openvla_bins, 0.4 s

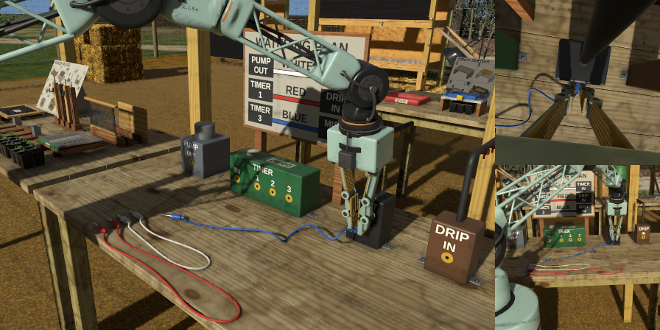R 263 136 1001, 10 89 44, 72 24 -65, 13. Base. Camera 538, 1 -94 -34

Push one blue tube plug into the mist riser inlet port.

128 128 128 128 128 128 42 128 128 128
